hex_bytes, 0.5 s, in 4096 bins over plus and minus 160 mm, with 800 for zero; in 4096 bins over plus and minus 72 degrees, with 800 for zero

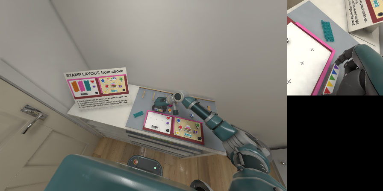R 111 650 337, 0 100 1, -97 0 23, 46, tips 15 6 126, 15 88 126, 6 44 63, -10 41 57, -21 41 52. Base. Head 14 54. Camera 697, 0 81 59, 100 0 0

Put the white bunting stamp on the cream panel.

8047E37AE7FF801839AE080080C7FE7FE7F17FE8008008008048167FA800800800800800800800800
